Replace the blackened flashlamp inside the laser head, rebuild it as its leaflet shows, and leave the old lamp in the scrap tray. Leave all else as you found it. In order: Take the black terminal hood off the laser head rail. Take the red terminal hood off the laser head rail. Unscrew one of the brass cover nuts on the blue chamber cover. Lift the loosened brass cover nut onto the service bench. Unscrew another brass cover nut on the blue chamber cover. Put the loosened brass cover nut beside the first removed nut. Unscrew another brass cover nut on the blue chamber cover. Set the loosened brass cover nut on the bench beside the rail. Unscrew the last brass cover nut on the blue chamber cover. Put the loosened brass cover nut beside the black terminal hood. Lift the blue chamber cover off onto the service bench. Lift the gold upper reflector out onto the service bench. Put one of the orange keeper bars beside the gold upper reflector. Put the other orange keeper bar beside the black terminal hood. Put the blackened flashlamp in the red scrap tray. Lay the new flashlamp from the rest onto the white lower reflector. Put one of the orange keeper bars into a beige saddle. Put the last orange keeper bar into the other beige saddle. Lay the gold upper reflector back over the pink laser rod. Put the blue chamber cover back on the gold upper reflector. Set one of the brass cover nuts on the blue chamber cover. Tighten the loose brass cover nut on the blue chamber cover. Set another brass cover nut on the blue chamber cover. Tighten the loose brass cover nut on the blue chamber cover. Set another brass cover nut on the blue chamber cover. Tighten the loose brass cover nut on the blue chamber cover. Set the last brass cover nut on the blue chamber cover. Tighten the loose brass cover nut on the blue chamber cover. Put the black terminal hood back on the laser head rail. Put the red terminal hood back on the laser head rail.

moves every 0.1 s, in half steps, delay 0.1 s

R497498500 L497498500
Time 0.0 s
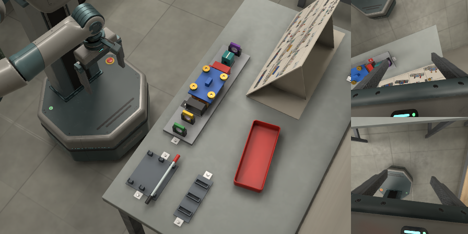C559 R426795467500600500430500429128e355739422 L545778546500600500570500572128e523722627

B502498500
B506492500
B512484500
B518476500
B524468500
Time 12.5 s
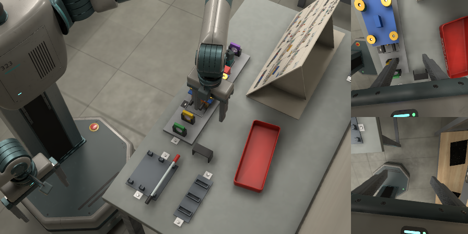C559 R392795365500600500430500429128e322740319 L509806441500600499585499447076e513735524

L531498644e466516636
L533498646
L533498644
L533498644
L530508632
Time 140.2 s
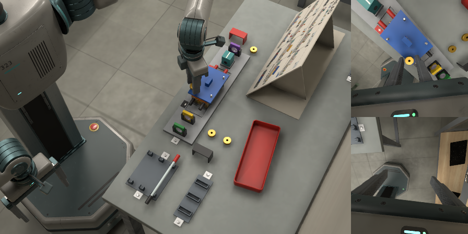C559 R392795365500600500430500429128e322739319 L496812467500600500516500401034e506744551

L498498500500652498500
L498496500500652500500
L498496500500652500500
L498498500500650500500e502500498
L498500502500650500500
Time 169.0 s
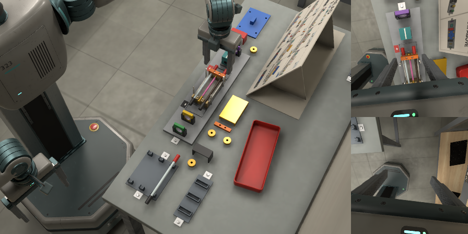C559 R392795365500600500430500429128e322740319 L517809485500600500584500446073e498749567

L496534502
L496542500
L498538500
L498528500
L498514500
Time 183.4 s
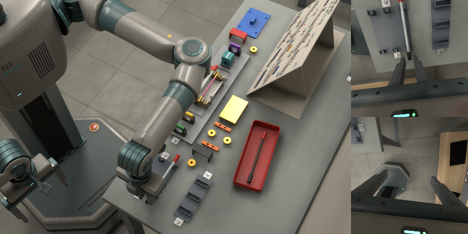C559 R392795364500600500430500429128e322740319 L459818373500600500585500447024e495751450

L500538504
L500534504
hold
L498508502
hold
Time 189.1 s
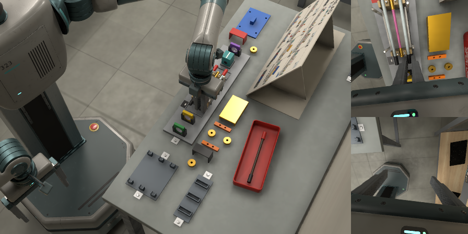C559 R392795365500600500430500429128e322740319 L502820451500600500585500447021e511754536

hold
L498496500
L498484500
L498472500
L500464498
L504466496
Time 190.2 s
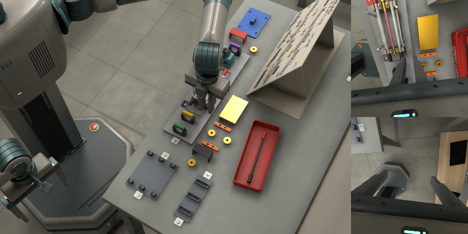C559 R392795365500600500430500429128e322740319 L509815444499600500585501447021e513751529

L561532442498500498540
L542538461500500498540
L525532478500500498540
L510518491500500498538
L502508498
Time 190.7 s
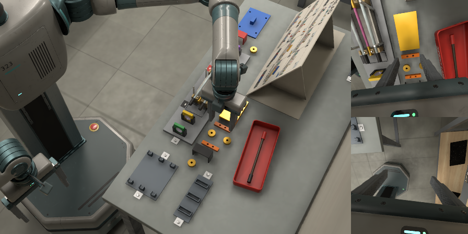C559 R392795365500600500430500429128e322740319 L518821436499600500585501447061e514754521

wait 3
L498498500
hold
hold
L498512500
L498526500
L498534502
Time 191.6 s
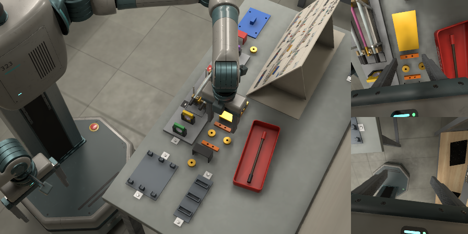C559 R392795365500600500430500429128e322740319 L518822436500600500585500447073e514755521

L500530500
L498518502
hold
hold
hold
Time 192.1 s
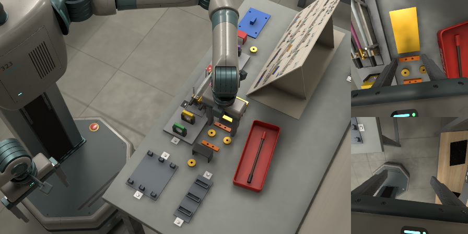C559 R392795365500600500430500429128e322740319 L518827436500600500585500447073e514757521

L498498500498502500478
hold
hold
L498498500500500498500
L498494500
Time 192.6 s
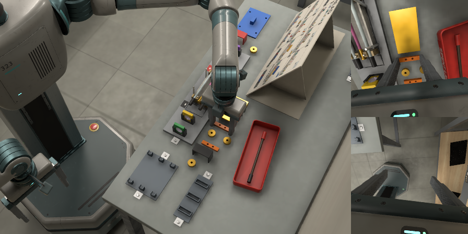C559 R392795365500600500430500429128e322740319 L518827436500600500584500446058e514757521

L498482502
L494464506500500500504
L485434521
L470410538e498460530
L452406561e495456552
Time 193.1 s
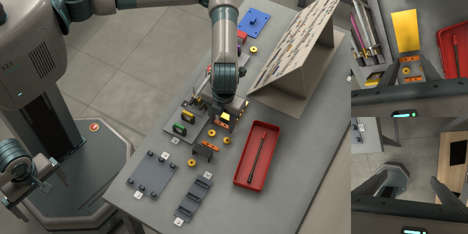C559 R392795365500600500430500429128e322740319 L517821437500600499584499446058e514753524

L437416580
L427446593
L427472592
L440490576
L455496555
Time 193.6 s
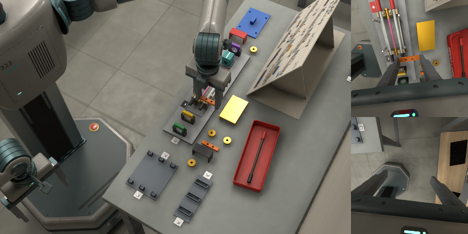C559 R392795365500600500430500429128e322740319 L505808453501600499584498446058e511749540

L474498532
hold
hold
hold
hold
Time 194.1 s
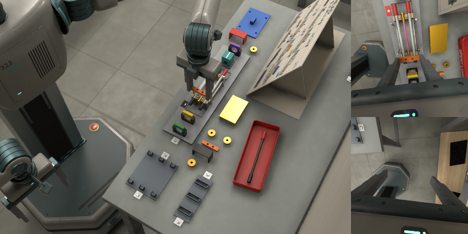C559 R392795365500600500430500429128e322740319 L501808458500600500584500446058e510749543

L498514502
L498530502
L498544502
L498546500
L498538500
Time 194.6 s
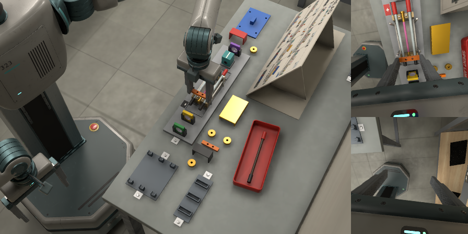C559 R392795365500600500430500429128e322739319 L501814459500600500584500446058e509751543

L498526500
hold
hold
hold
L498500500500498500512
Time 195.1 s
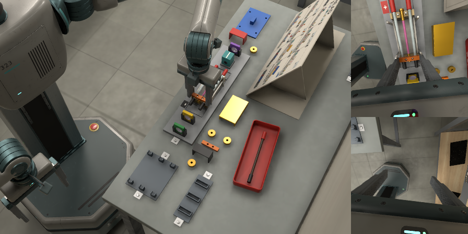C559 R392795365500600500430500429128e322739319 L501817459500600500584500446058e509752543

hold
hold
hold
L498488502
L498472502
L498454500e504478496
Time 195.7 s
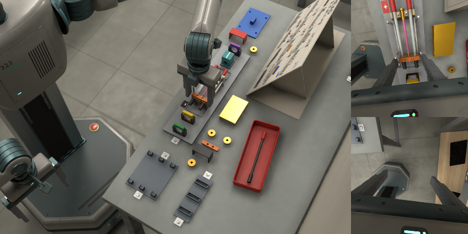C559 R392795365500600500430500429128e322739319 L501817459500600500585500447070e509752543

L498444500
L499450488
L504468470
L510484439
L516494405
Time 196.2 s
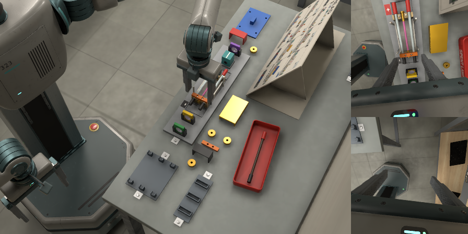C559 R392795365500600500430500429128e322740319 L501808456500600500585500447070e511748539

L521504381500500500503
L524518366
L524538368e514512369
L521560381
L516568405
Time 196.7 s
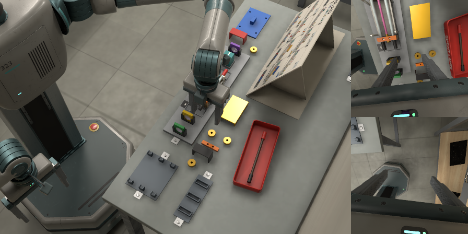C559 R392795365500600500430500429128e322740319 L506812432499600500585501447073e514750514

L512560435
L506540464
L503520484
hold
hold
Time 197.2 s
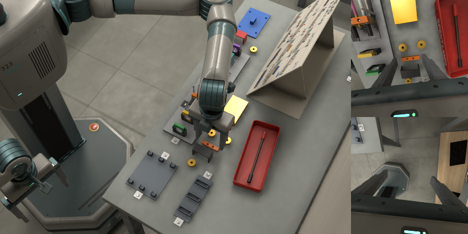C559 R392795365500600500430500429128e322740319 L508821421500600500585500447073e514754506

hold
L500512502500502498500
L500524502
L500532502
L500528500
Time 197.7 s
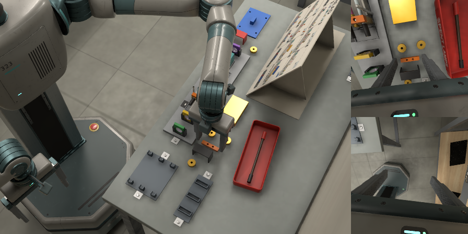C559 R392795365500600500430500429128e322740319 L508825421500600500584500446073e514756506

L500518500
hold
L498502502
hold
L498498502500500500478
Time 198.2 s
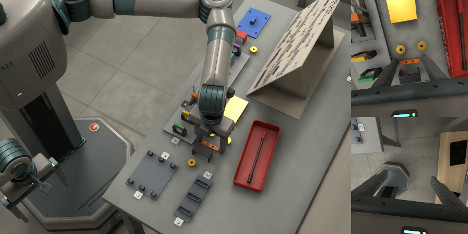C559 R392795365500600500430500429128e322740319 L508827421501600500584500446073e514757506

hold
hold
hold
L498490502
L498474504500500500504
L501448516
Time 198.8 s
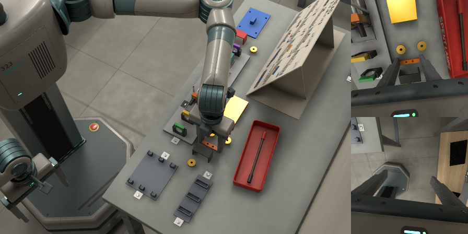C559 R392795365500600500430500429128e322740319 L508826421500600500584500446058e514757506

L504418536
L508404564
L512408593
L513434617e494470607
L516462633e487480623
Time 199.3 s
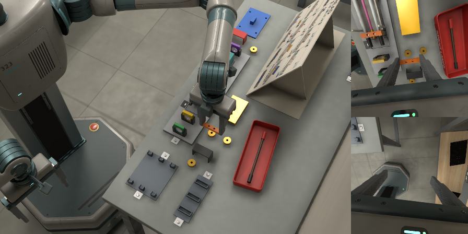C559 R392795365500600500430500429128e322740319 L510810434501600499584499446058e514750519

L516482639
L518494641
L516498641
L516498641
L516498639
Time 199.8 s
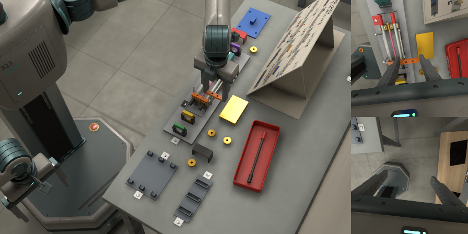C559 R392795365500600500430500429128e322740319 L514808462500600500584499446058e508749547

L516498633
L513498613
L509498586
L505498552
L502498526
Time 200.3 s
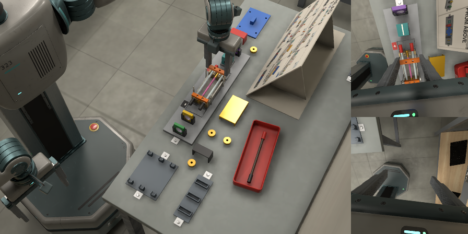C559 R392795365500600500430500429128e322740319 L517808483500600500584500446058e499749566

hold
hold
hold
L496502500
L494508500
L494524500
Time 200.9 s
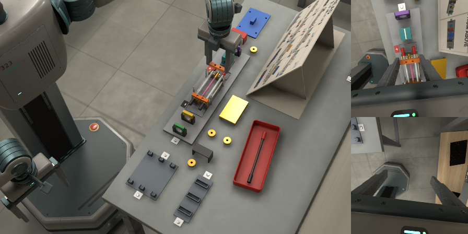C559 R392795365500600500430500429128e322740319 L517808485500600500584500446058e499749567

L496536500
L496542502
L498538502
L498528500
L498516500
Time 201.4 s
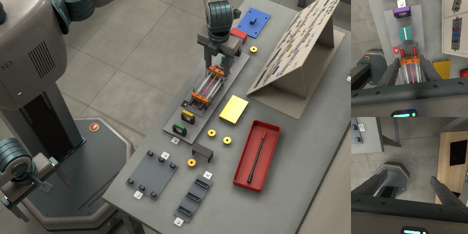C559 R392795365500600500430500429128e322740319 L517816485500600500584500446058e498751568

hold
L498502500
hold
hold
L498500500500500500512
hold
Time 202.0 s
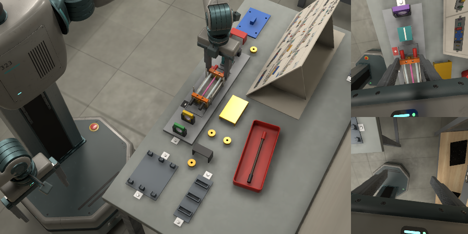C559 R392795365500600500430500429128e322740319 L517817485500600500584500446058e498751568

hold
hold
L496488500
L496474500
L498456500
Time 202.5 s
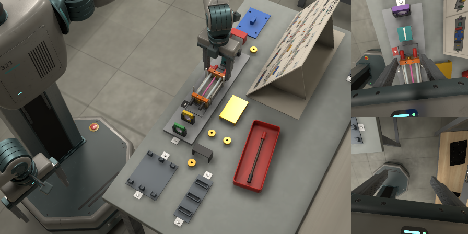C559 R392795365500600500430500429128e322740319 L517817485500600500584500446070e498751568

L498444500
L500448496
L503464484
Re502502500 L510482461e524490459
L520494433
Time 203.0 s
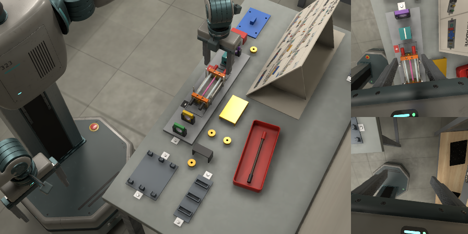C559 R392795365500600500430500429128e322740319 L517808483500600500584500446070e500749565

L532502404
L537514386
L539530379500500500506
L537550386
L530558404
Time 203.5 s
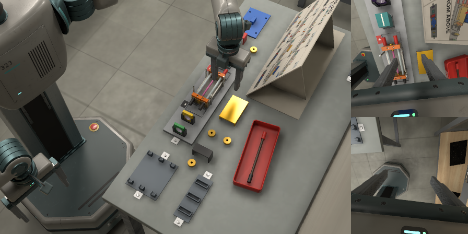C559 R392795365500600500430500429128e322740319 L524811463499600500584501446076e509750544

L522552431
L513534457e511510455
hold
L502504494
hold
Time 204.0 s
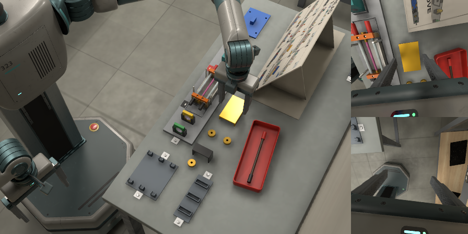C559 R392795365500600500430500429128e322740319 L528819452500600500584500446076e512753535

hold
L500516500
L500534500
L500542500
L500536500
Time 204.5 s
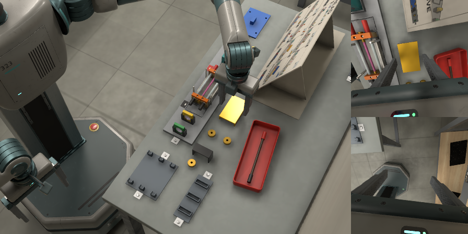C559 R392795365500600500430500429128e322740319 L529823451500600500584500446076e512754535

L498522502
hold
hold
hold
L498498500500500500473
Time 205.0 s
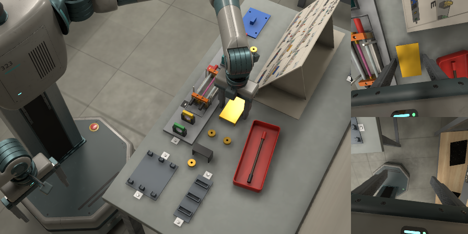C559 R392795365500600500430500429128e322740319 L529827452500600500584500446076e511756535

hold
hold
hold
L498494500
L498480500
L498460500
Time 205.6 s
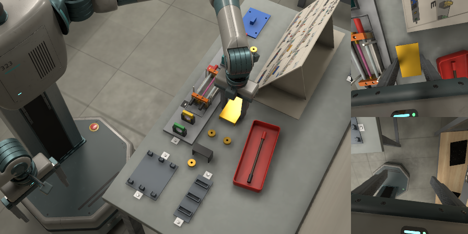C559 R392795365500600500430500429128e322740319 L529826452500600500584500446059e512755535

L498428500
L496402504
L485400513
L470416528e493464522
L447450551
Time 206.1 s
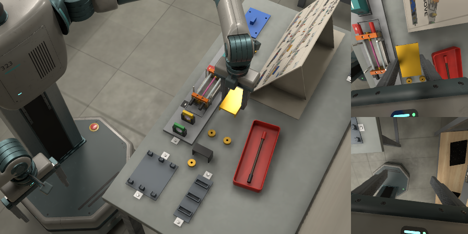C559 R392795365500600500430500429128e322740319 L527810453500600500584500446059e511750537

L428474572
L415492585
L413496585
L428498570
L447498549
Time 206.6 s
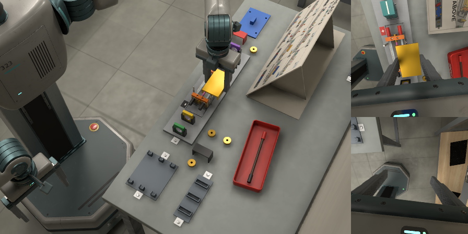C559 R392795365500600500430500429128e322740319 L512807468501600500584499446059e506748553

L470498528
hold
hold
hold
hold
L498508502
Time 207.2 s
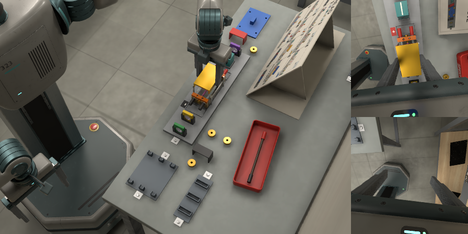C559 R392795365500600500430500429128e322740319 L509807472500600500584500446059e505749556

L498518502
L498534502
L498544500
L498548500
L498546500
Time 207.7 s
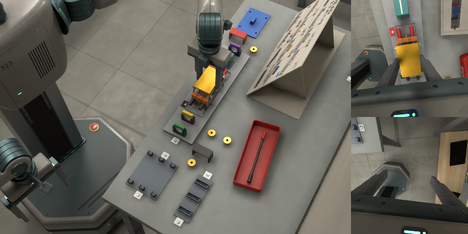C559 R392795365500600500430500429128e322740319 L509813472500600500584501446059e504750556

L498534500
L496522500
L498510500
hold
hold
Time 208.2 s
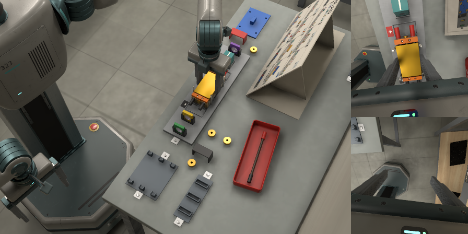C559 R392795365500600500430500429128e322740319 L509819472500600500584500446059e504752557

hold
L498500502500500500512
hold
hold
hold
L496496500
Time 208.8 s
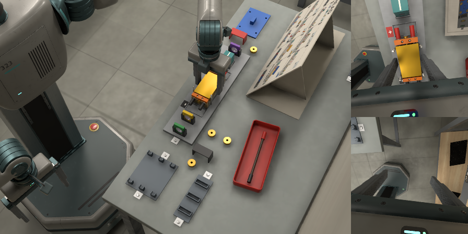C559 R392795365500600500430500429128e322740319 L509820472500600500584500446071e504752557

L496482500
L498466500
L502444506
Re502502500 L507432516e496476508
L520440539
L534462562
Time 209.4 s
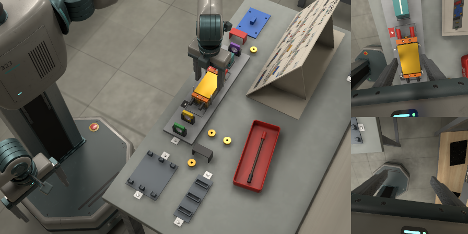C559 R392795365500600500430500429128e322740319 L509813473500600500584500446071e504750557

L549484589500498500500
L560494607500498500460
L565498616
L567498620
L567498620
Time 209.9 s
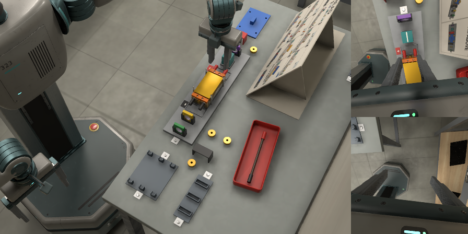C559 R392795365500600500430500429128e322740319 L521808492499600500585500447031e494749574

L567498620
L567496620
L567496622
L567496622
L567500620
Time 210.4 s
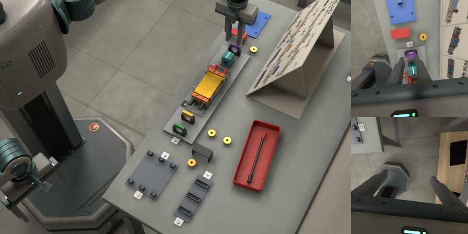C559 R392795365500600500430500429128e322740319 L535808516499600499585500447031e484749586

L567506618
L567516616e481504521
L563534610e485506517
L554550599e491506511
L541552576e496504506
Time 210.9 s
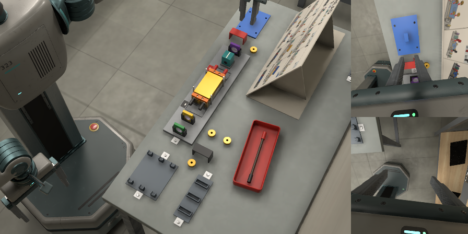C559 R392795365500600500430500429128e322740319 L549812540499600499585500447031e480749590

L527540552e500502502
L516522529e502504500
L507508512
hold
hold
